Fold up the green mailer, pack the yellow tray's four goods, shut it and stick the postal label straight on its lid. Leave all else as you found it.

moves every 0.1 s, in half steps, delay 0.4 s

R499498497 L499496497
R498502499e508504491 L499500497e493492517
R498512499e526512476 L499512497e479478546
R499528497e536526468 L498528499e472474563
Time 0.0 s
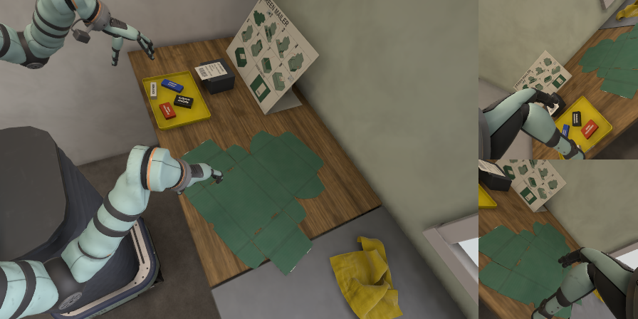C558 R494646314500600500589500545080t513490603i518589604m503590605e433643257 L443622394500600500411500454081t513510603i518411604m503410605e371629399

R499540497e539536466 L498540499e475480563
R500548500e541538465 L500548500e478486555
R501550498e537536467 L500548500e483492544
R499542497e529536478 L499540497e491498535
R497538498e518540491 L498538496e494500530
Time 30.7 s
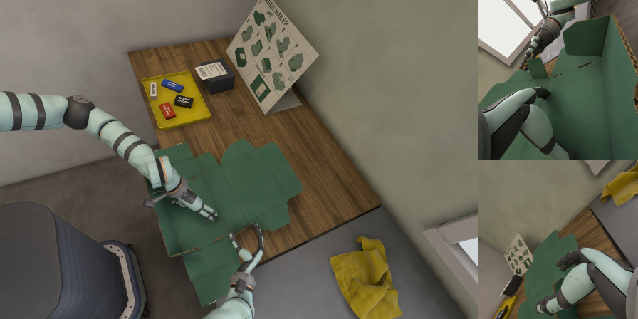C558 R527676297461498592589524539066t513500605i518579606m504579605e458664214 L490696313501600500406501535081t513531589i517390590m504388590e408646363

R458478481
R456484480 Lt500499500
R456490480
R459496482501500498500
R467502485 L496516507504500509500
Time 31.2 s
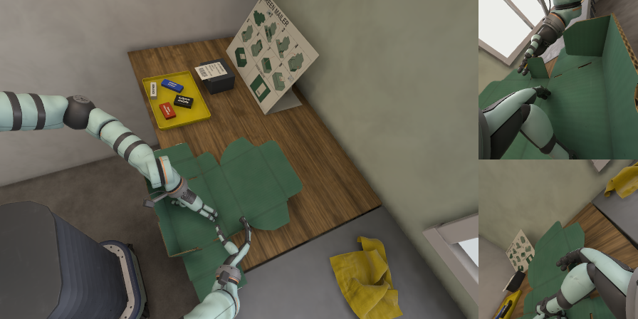C558 R517674297461498592589524538067t513499605i518579605m504580605e452669207 L490696313501600500406501535081t513531589i518389589m503389590e408646363

R471504487501498498500m498498501
R471506490502498497500m497497501
R472506497 Lm498516508
R474506512m497496500 Lt501499501
R479506520m497497500
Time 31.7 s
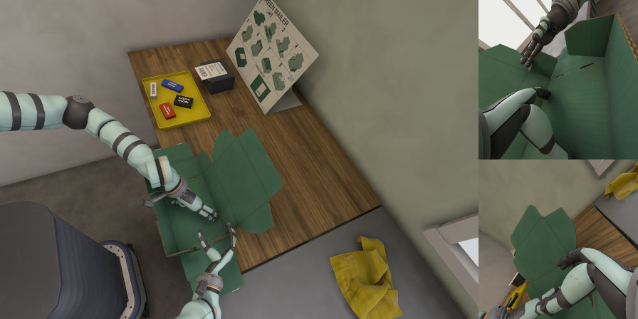C558 R506671292461499592590522538068t513499605i518579605m505581605e443672197 L490696313502600500406502535081t513531588i517389590m505391591e408646363

R486506512 Lm497515507
R491510504 Lt501500501
R492516498m497498500
R495518497 Lt500500501m497514507
R498514499m497501499
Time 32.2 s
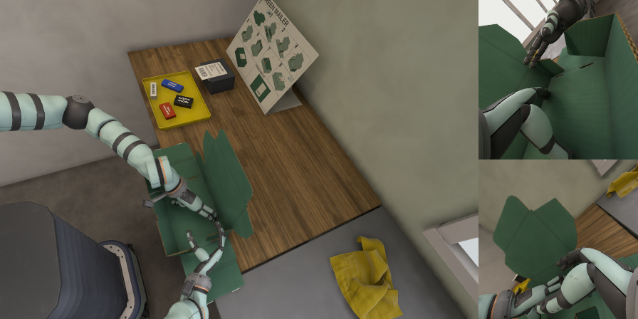C558 R499672293461499592590520539067t513499605i518579605m504579605e439674197 L490696313502600500406502535081t513531589i517389590m505391591e408646363

Rm496503499 L496518507
hold
Rm495504500 Lm498514507
Rm495504500 L496502507t500496504i500508505m499509506
Rm494505500 L494472506t500490508i500513510m500512509
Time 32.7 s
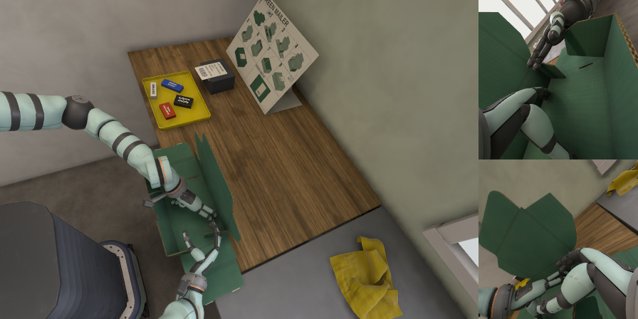C558 R497674293461499592590519539065t513499605i518579605m505576606e437675197 L490696313502600500407501536081t513531589i517389590m504390591e408646363

Rm494505499 L492442502500498507500t500489508i500514510m500513509
Rm493506499 L490424497500496504500t500491506i500513508m500511508
L480428490496490502500i500514507m500511506
L463442475491478499500t500496502i500512505m500512504
Rm492505499 L453454466488468497500t500495502i500505502m500505502
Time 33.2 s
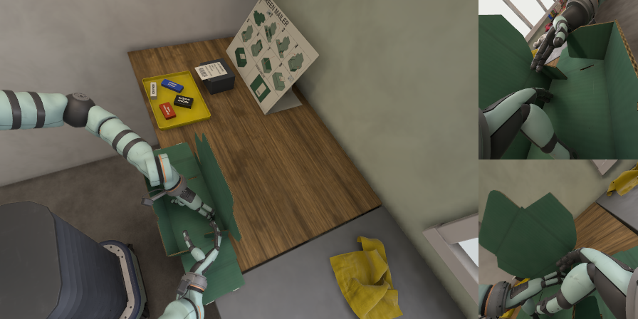C558 R497674294461499592590518539066t513499605i518579605m506577606e437675197 L489690313499600501406499535081t513523596i517400599m503401599e409643365

Rm492505499 L446462462486464496500t500493504i500503501m500504501
Rm491505499 L449478460486462496500t500492504i500502500m500504500
L461498460489462495500t500491503
L476520462492466498500t500489502i500509501m500504500
L494538468496472500500t500498501i501500500m500501500
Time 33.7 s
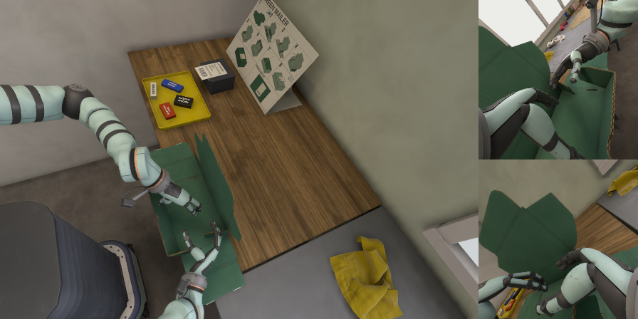C558 R497674294460499592590518539067t513499605i518579605m505579605e437675197 L479674306502600492401503513081t513514601i517414605m503413605e406643368

Rm491505499 L504538479498482499500t500497501i500501500m500501500
L502520489500492500500t500500501i500496499m500499500
hold
hold
hold
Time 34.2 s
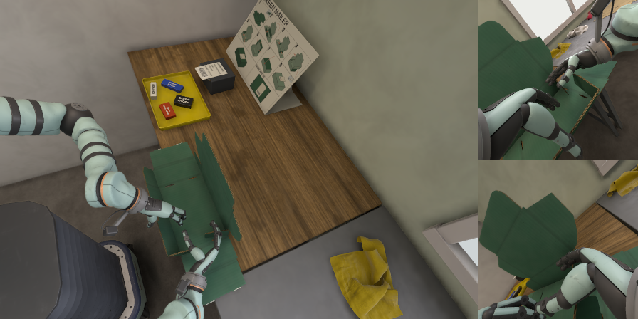C558 R497674294460499592590518539067t513499605i518579605m504579605e437675198 L474680297508599487401506484074t513505605i518419606m503418605e405653359

Rm491504499
hold
L503500502
Rm491504498
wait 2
L521498508500498500500
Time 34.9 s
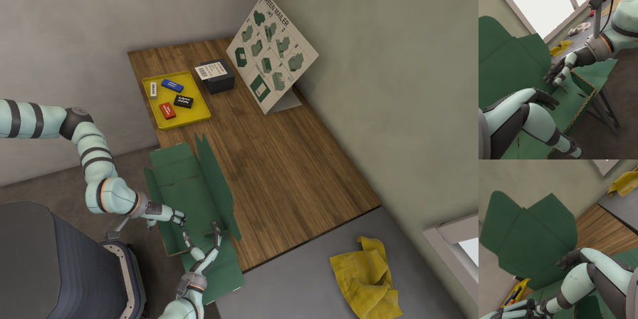C558 R497674294460499592590518539067t513499605i518579605m504580606e437675198 L474681297508599487402506483075t513505605i518417605m503417605e405653358

L542498516e520482503
L542498519500498500500
R501514498500500504500 L535498516
R498518499503502495500 L528500512t500498500
R495524497509504485500 L522502511
R495524497511502481500 L513500506t500497500
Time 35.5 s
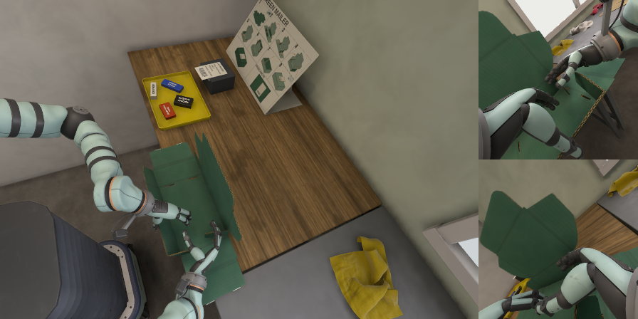C558 R497674294460499592590518539067t513499605i518579605m503579605e437675198 L479681299508599487402505482076t513506605i518417605m503417605e408651359

R497522498509500482500m492502500 L505498503
R498520499508500486500e491504515 Lt499498500
R499516497505500491500m492499500e498500508
R499514497502500497500m496500500e498500503
Rt498506500i500496500m500497500 L497500498
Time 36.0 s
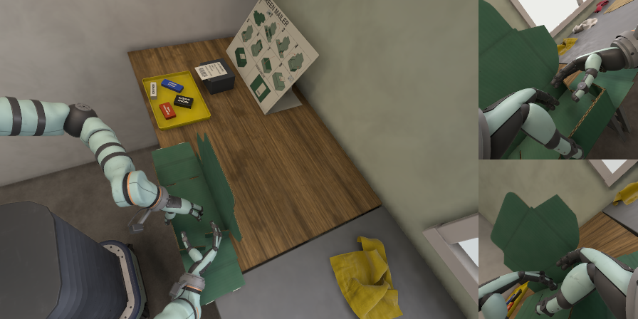C558 R496676293462499592592499538069t513499605i518579605m503582604e430678204 L485681302508599487402505482076t513505604i518417605m503417605e410649359

Rt498511500i500493500m501495500 L479502499
Rt497513500i500491500m500494500 L460504504500502500500
Rt496506500i500497500m499494500 L454508533500510500500t500501500
Rt495500500i500501500m498496500 L457510563500516500500
Rt495495500i500504501m498498501 L460510577499518502500e437470572
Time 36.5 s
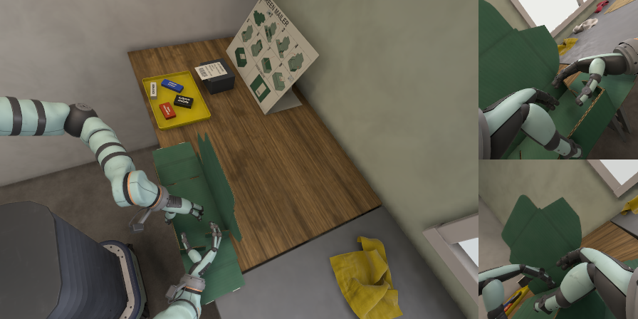C558 R496678293461500592592489538063t517503605i518577605m504582605e430678205 L484681302508599487402506482075t513504604i518416605m503417605e408650359

Rt495494499i500504500 L459508578499518502500e437464569
Rt495495500i500503500m498499501 L458508577500516500500e432464562
Rt495496500i500503500m498499500 L459508576500516500500
Rt495496500i500502500 L460508577500518500500
L464508571502518501500
